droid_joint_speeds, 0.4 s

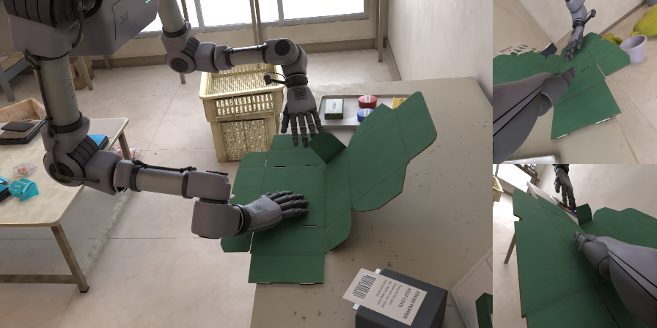R joints -19 -3 103 50 -60 -71, 336 -102 758, 14 29 -95, 57 76 32, 29, tips 56 104 75, 30 143 97, 5 153 102, -20 144 98, -44 122 85. L joints -10 21 107 61 -80 -70, 356 243 814, 3 -11 -99, -27 96 -11, 28, tips 56 -104 74, 30 -141 100, 5 -153 102, -20 -144 98, -44 -120 88. Torso joints 532. Base. Camera 574 -929 1512, -26 80 -54, 96 23 -13

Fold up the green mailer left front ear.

[0.01, 0.00, 0.00, 0.00, 0.00, 0.00, 0.85, 0.000, 0.000, 0.000, 0.000, 0.000, 0.000, 0.000, 0.000, 0.000, 0.000, -0.004, 0.003, 0.000, 0.000, 0.000, -0.66, 0.59, -0.03, 1.05, 0.84, -0.55, 0.70, 0.000, 0.000, 0.000, 0.000, 0.000, 0.000, 0.000, 0.000, 0.000, 0.000, 0.000, 0.000, 0.000, 0.000, 0.000, 0.000, 0.000, 0.000, 0.000]
